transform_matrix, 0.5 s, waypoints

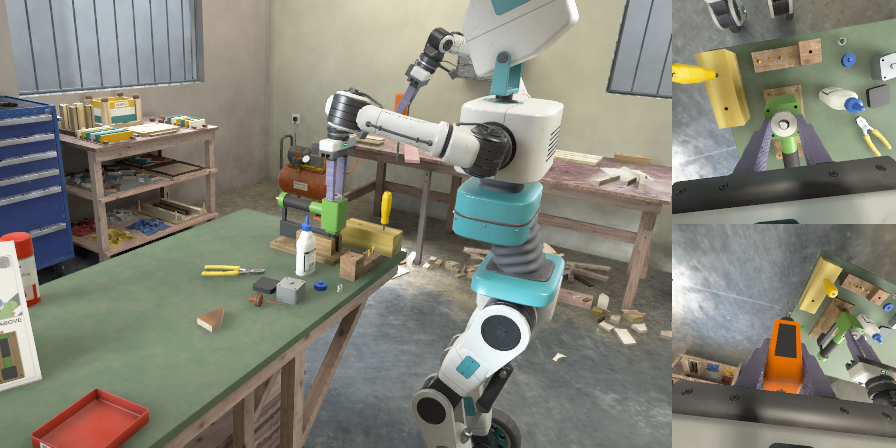R 428 -194 1165, 42 7 -91, -17 99 0, 42. L 500 70 958, 0 0 -100, 5 100 0, 41. Base. Camera -213 1430 1429, 43 -83 -35, -88 -48 5
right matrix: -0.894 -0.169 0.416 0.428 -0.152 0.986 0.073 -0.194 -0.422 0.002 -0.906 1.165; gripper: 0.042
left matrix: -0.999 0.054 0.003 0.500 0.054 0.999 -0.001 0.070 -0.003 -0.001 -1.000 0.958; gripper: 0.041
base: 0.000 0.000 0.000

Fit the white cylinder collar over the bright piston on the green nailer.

right matrix: -0.894 -0.165 0.417 0.427 -0.151 0.986 0.067 -0.194 -0.422 -0.003 -0.906 1.167; gripper: 0.032
left matrix: -0.999 0.040 -0.002 0.500 0.040 0.999 -0.002 0.070 0.002 -0.002 -1.000 0.954; gripper: 0.058
base: -0.001 0.000 0.000
